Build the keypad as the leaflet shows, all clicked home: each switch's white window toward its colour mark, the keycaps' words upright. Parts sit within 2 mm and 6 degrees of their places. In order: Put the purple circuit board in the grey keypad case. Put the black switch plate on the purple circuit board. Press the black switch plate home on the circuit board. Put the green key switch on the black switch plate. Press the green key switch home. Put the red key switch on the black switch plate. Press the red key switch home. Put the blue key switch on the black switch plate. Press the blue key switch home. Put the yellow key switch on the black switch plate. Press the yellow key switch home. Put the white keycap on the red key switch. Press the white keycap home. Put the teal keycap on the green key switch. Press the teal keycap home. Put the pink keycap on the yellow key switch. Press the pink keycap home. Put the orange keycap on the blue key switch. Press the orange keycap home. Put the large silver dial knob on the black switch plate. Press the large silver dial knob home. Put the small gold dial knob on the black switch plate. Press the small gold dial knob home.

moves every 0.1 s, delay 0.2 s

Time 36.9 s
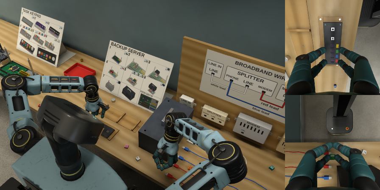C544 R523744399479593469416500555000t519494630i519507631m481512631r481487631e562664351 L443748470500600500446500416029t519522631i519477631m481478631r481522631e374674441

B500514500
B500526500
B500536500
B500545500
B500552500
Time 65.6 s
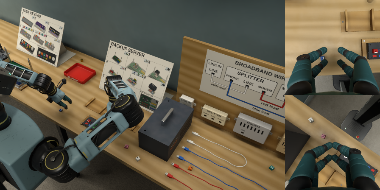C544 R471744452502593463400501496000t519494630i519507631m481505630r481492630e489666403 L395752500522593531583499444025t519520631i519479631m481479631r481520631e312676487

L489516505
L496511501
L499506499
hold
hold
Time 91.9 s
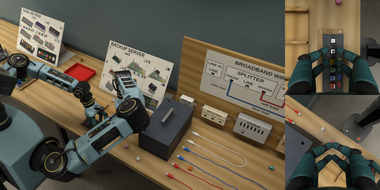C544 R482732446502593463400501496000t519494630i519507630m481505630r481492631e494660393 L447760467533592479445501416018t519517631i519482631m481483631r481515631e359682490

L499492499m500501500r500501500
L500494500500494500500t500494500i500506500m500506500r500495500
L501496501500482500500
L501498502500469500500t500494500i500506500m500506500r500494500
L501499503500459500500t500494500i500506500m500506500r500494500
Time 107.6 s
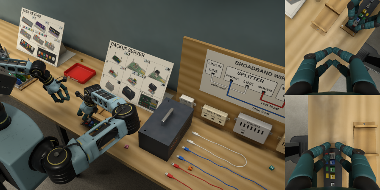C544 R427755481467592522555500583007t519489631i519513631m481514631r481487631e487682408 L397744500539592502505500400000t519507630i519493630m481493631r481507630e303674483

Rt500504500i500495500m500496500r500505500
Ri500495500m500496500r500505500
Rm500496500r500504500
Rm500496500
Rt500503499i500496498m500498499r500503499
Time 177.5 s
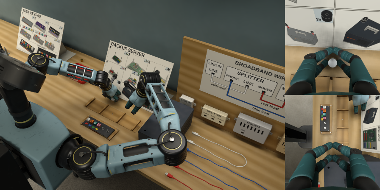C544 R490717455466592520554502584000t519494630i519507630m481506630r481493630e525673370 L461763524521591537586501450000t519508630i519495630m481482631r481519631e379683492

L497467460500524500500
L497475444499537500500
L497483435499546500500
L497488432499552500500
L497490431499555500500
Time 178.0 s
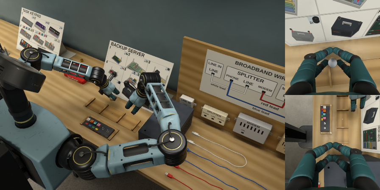C544 R490717455466592520554502584000t519494630i519507630m481506630r481493630e525673370 L460751513528591531573501432000t519508630i519494630m481482631r481519631e372676493

L497491432499556500500e489497501
L498492432499556500500
L498492433499553500500
L499492435499549500500
L499497440499542500500
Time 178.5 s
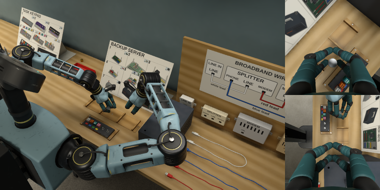C544 R490717455466592520554502584000t519494630i519507630m481506630r481493630e525673370 L460747485541591504506501400000t519508630i519494630m481482631r481519631e365674494

L499504447498534500500
L499513461499524500500
L498520475499516500500
L498521487499509500500
L498518495
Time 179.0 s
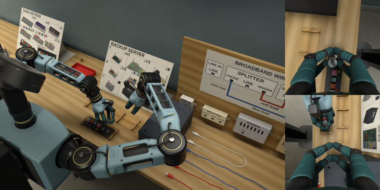C544 R490717455466592520554502584000t519494630i519507630m481506630r481493630e525673370 L460747462536591480452500412000t519508630i519494630m481482631r481519631e369677494

L499511498
hold
hold
hold
hold
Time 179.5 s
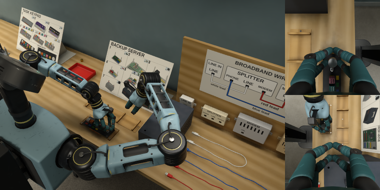C544 R490717455466592520554502584000t519494630i519507630m481506630r481493630e525673370 L460754458534591476445499417000t519508630i519494630m481482631r481519631e372681494

hold
hold
Ri500496499
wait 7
L498503501499500498500
L497506503498500496500
L497508503
L498508501
L499508500
L500506499500500499500
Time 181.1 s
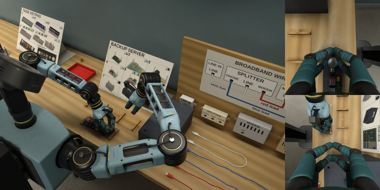C544 R490717455466592520554502584000t519494630i519507631m481506630r481493630e525673370 L460755459537589475445500417000t519508630i519494630m481482631r481519631e370682494

L499504500
L499503500
hold
hold
hold
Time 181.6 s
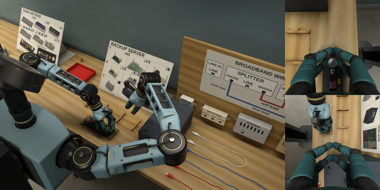C544 R490717455466592520554502584000t519494630i519507631m481506630r481493630e525673370 L460758459538589475445500417000t519508630i519494630m481482631r481519631e369684494

hold
Ri500497499
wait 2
Lt500499500i500503499m500505499r500495499
Lt500504500i500496500m500502499r500498499
Lt500511501i500488501m500498500r500502500
Lt500514501i500484501m500496500r500503500
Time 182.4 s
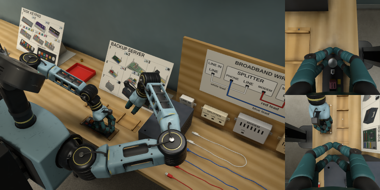C544 R490717455466592520554502584000t519494630i519507631m481506630r481493630e525673370 L460758459538589475445500417000t519508630i519494630m481482631r481519631e370684494

Lt500511500m500496500r500503500
Lt500506500i500492500
hold
hold
hold
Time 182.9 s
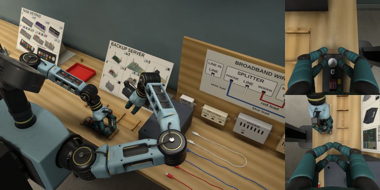C544 R490717455466592520554502584000t519494630i519507631m481506630r481493630e525673370 L460758459538589475445500417026t519522631i519479632m481478631r481522631e370684494

hold
L499497499
L499493499
L498489499
L498488499
L499490500
hold
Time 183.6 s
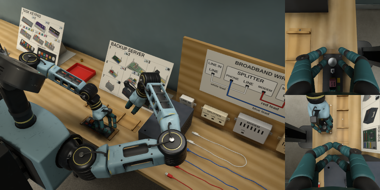C544 R490717455466592520554502584000t519494630i519507631m481506630r481493630e525673370 L460756459538589475445500417028t519522631i519478631m481477631r481523631e369683494

L499497500
Le502497500
L499499499t500495500i500506500m500505500r500495500
hold
Lt500495500m500505500r500495500
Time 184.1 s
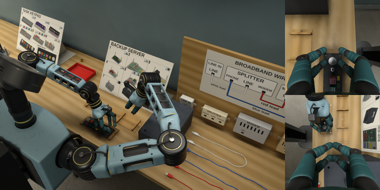C544 R490717455466592520554502584000t519494630i519507631m481506630r481493630e525673370 L460754459538589475445500417028t519522631i519478631m481477631r481523631e369682494

Lt500494500i500506500m500505500r500495500
Lt500495500i500506500m500505500r500495500
Lt500494500m500505500r500495500
Lt500494500i500506500m500505500r500495500
Lt500494500i500506500m500505500r500495500
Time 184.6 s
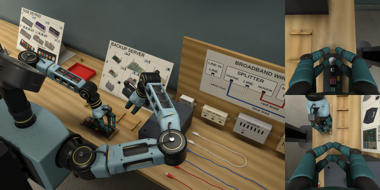C544 R490717455466592520554502584000t519494630i519507631m481506630r481493630e525673370 L460754459538589475445500417010t519514631i519487631m481485631r481515631e369681494

Lt500494500i500506500m500505500r500495500
Lt500495500i500505500m500505500r500495500
Lm500505500r500495500
Lm500505500r500495500
Lt500495498i500508497m500505498r500495498
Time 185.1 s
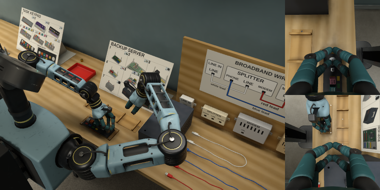C544 R490717455466592520554502584000t519494630i519507631m481506630r481493630e525673370 L460754459538589475445500417000t519506632i519493632m481492631r481508631e369681494

hold
L499500499i500507497
L499502499i500507497m500504498
L499504499t500495498i500508497m500505498r500496498
L499505499t500496498i500507497r500495498
L499505499
L500508499
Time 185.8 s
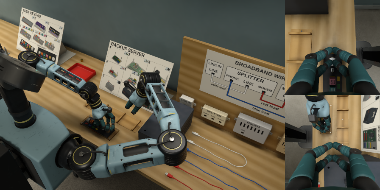C544 R490717455466592520554502584000t519494630i519507631m481506630r481493630e525673370 L460755459538589475445500417000t519506632i519493632m481494631r481506631e369682494

L500509499
L500510499i500506497r500496498
Lt500497498
Lm500504499
hold
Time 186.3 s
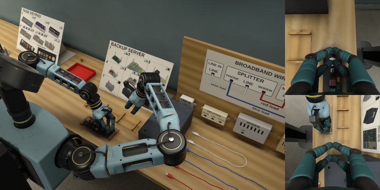C544 R490717455466592520554502584000t519494630i519507631m481506630r481493630e525673370 L460755459538589475445501417000t519506632i519494632m481494630r481507630e370682494

Li500505497
L499507499
L498503500
L498499500
L498496500t500497499
L498495500i500505498
Lt500498499
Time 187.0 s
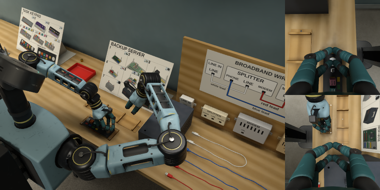C544 R491717455466592520554502584000t519494630i519507631m481506630r481493630e525673370 L460755459538589475445500417000t519506631i519493631m481494630r481507630e370682494

hold
L499498499
Li500504498
hold
Lm500503498r500496499
L499495499
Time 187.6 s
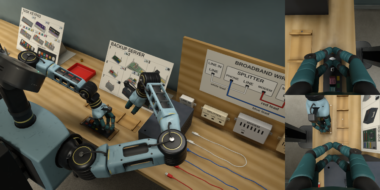C544 R490717455466592520554502584000t519494630i519507631m481506630r481493630e525673370 L460754459538589475445500417000t519506631i519494631m481494631r481507630e369682494

L498489500
L496481504500499500500t500502499i500500499m500500499r500500499
L492475511500498500500t500510500i500491500m500492500r500508500
L484476526500494500500t500517500i500484500m500486500r500514500
L476482541499489499500i500484501m500486501r500514501
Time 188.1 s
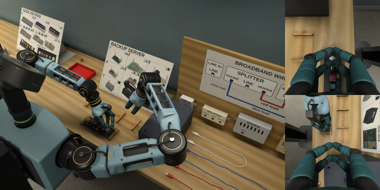C544 R490717455466592520554502584000t519494630i519507631m481506630r481493630e525673370 L459750460538589475445500416000t519507631i519493631m481493630r481507630e368680494

L468490554499484499500i500489500
L464495560499480499500t500502500i500495500e450497498
L463497563500476499500i500499500
L463498563500474499500
L464498563500471499500t500499500i500501500
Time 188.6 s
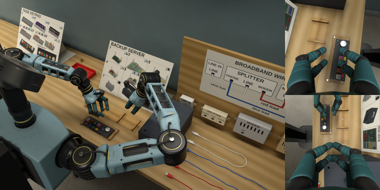C544 R490717455466592520554502584000t519494630i519507631m481506630r481493630e525673370 L449744479544588482462500407030t519523631i519477631m481479631r481521631e352678495

L465499564500470499500
L468499566500468498500i500501500
L473498567501467498500t500499500i500501500m500501500r500499500
L478498569501467498500i500501500e492499497
L484498570501467498500e501495500
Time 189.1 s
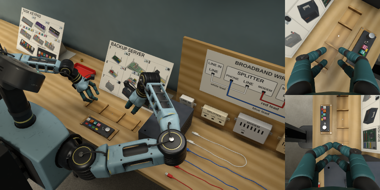C544 R490717455466592520554502584000t519494630i519507631m481506630r481493630e525673370 L435743506550587501503499400028t519522631i519478631m481478631r481522631e335678491

L487498571501467498500e509495503
L489498571502467499500e515497505
L490497571502467499500
L490497572502468499500
L490497572503470499500
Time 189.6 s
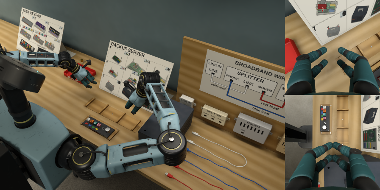C544 R490717455466592520554502584000t519494630i519507631m481506630r481493630e525673370 L428743535546586523547499412026t519521631i519479631m481479631r481521631e334677491

L491498571503472499500
Ri500496499 L491498568503476499500
L492498564502479499500
L493498557502483499500
Ri500496498 L494498550502486499500
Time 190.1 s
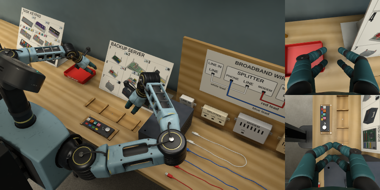C544 R490717455466592520554502584000t519494630i519507631m481506630r481493630e525673370 L423742565534585541578499437026t519521631i519479631m481479631r481521631e345679494

L496498534
L498498518502495500500
hold
R499499499
hold
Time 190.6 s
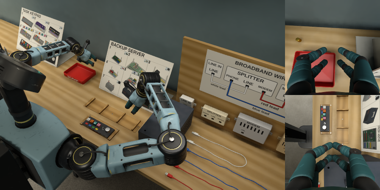C544 R490717456466592520554502584000t519494630i519507631m481506630r481493630e525673370 L421742582528584546586499449026t519521631i519479631m481479631r481521631e359683495

hold
hold
hold
L501499498
Ri500497499 L501499497
hold
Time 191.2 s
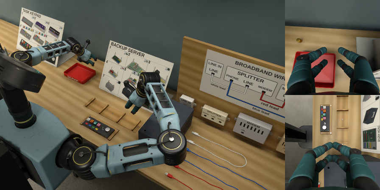C544 R490717456466592520554502584000t519494630i519507631m481506630r481493630e525673370 L421742582528584547587500450026t519521631i519479631m481479631r481521631e360683495

hold
hold
hold
B503505500
B508516500
B515530500
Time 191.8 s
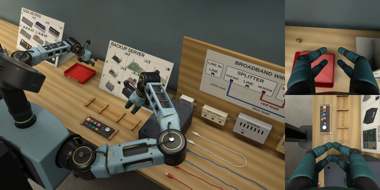C544 R490717456466592520554502584000t519494630i519507631m481506630r481493630e525673370 L421742582528584547586500450026t519521631i519479631m481479631r481521631e360682495

L496503503 B521541500
B526549500
B528554500
B528555500
B526550500
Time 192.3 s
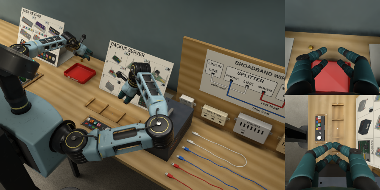C544 R480717474466592519554502584000t519494630i519507631m481506630r481493630e516673386 L411742600528584547587500450026t519521631i519479631m481479631r481521631e351683511

B522542500
B517532500
B510519500
hold
hold
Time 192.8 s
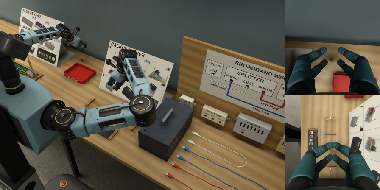C544 R467717496466592519554502584000t519494630i519507631m481506630r481493630e503673408 L398742622528584547586499450026t519521631i519479631m481479631r481521631e337682534

hold
hold
hold
hold
hold
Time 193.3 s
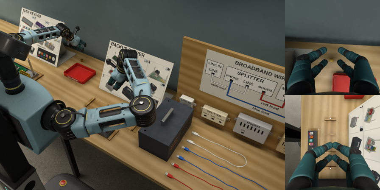C544 R467717496466592520554502584000t519494630i519507631m481506630r481493630e502673410 L398742622528584547586500450026t519521631i519479631m481479631r481521631e337682536

hold
hold
hold
hold
L498513499
L498525498
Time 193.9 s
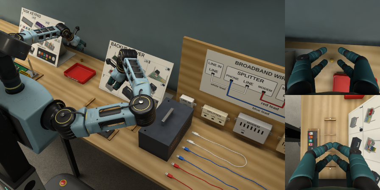C544 R467717496466592520554502584000t519494630i519507631m481506630r481493630e502673410 L398742622528584547586500450026t519521631i519479631m481479631r481521631e337683536

L498534498
L498534498
L498529499
L498522498
L499513498
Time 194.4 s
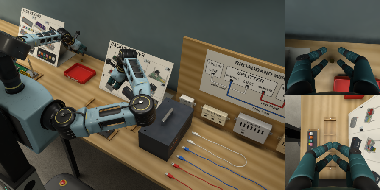C544 R467717496466592520554502584000t519494630i519507631m481506630r481493630e502673410 L398750622528584547586500450026t519521631i519479631m481479631r481521631e338687535

hold
hold
hold
hold
hold
hold
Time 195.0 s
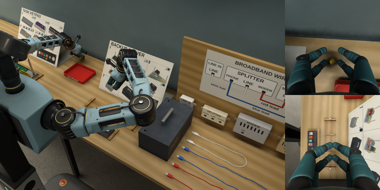C544 R467717496466592520554502584000t519494630i519507631m481506630r481493630e502673410 L397757622528584547586500450026t519521631i519479631m481479631r481521631e340690535

L499498499
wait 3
L499503498
L500506498500500501500
L500510498
L500511498
L499510498
L499508498
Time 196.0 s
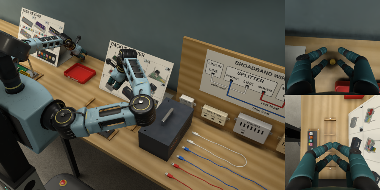C544 R467717496466592520554502584000t519494630i519507631m481506630r481493630e502673410 L397759622527584547586500450026t519521631i519479631m481479631r481521631e341691535

L499505499
hold
hold
hold
L499499498
